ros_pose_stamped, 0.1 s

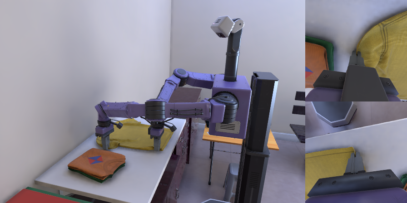R 382 180 17, 1 0 -100, 0 100 0, 3. L 650 238 14, 0 1 -100, -18 -98 -1, 3. Base. Camera 99 1202 610, 28 -91 -30, -96 -29 0
right_pose: {position: {x: 0.3821, y: 0.1795, z: 0.0166}, orientation: {x: 0.002, y: 1.000, z: 0.000, w: 0.004}}
right_gripper: {position: 0.0030}
left_pose: {position: {x: 0.6499, y: 0.2385, z: 0.0144}, orientation: {x: -0.996, y: 0.088, z: 0.001, w: 0.004}}
left_gripper: {position: 0.0032}
base: {forward: 0.0000, left: 0.0000, turn_left: 0.000}

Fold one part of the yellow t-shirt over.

right_pose: {position: {x: 0.3827, y: 0.1765, z: 0.0145}, orientation: {x: 0.001, y: 1.000, z: 0.000, w: 0.003}}
right_gripper: {position: 0.0019}
left_pose: {position: {x: 0.6500, y: 0.2355, z: 0.0122}, orientation: {x: -0.996, y: 0.088, z: 0.002, w: 0.004}}
left_gripper: {position: 0.0012}
base: {forward: -0.0002, left: 0.0000, turn_left: 0.000}
